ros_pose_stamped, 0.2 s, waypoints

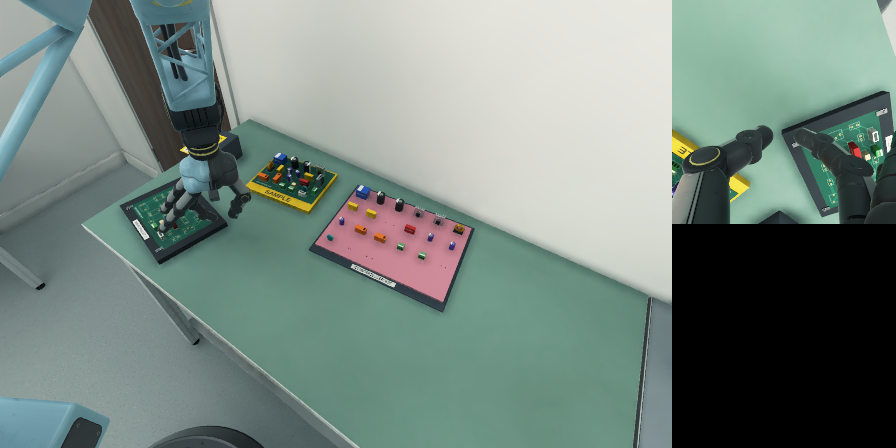R 632 -94 79, -2 5 -100, -35 93 5, 25, tips 0 -25 176, 30 125 157, 0 23 178, -30 124 158. Camera 96 -399 674, 66 4 -75, 7 -100 1
pose: {position: {x: 0.6318, y: -0.0939, z: 0.0794}, orientation: {x: 0.179, y: -0.983, z: -0.025, w: 0.004}}
gripper: {position: 0.0246}
thumb: {thumb_x: 0.0000, thumb_y: -0.0253, thumb_z: 0.1758}
index: {index_x: 0.0303, index_y: 0.1250, index_z: 0.1567}
middle: {middle_x: 0.0000, middle_y: 0.0226, middle_z: 0.1780}
ring: {ring_x: -0.0303, ring_y: 0.1236, ring_z: 0.1578}

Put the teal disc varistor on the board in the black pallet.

pose: {position: {x: 0.6286, y: -0.1662, z: 0.0792}, orientation: {x: 0.067, y: -0.998, z: -0.022, w: 0.004}}
gripper: {position: 0.0248}
thumb: {thumb_x: 0.0000, thumb_y: -0.0256, thumb_z: 0.1757}
index: {index_x: 0.0303, index_y: 0.1236, index_z: 0.1574}
middle: {middle_x: 0.0000, middle_y: 0.0227, middle_z: 0.1780}
ring: {ring_x: -0.0303, ring_y: 0.1240, ring_z: 0.1575}
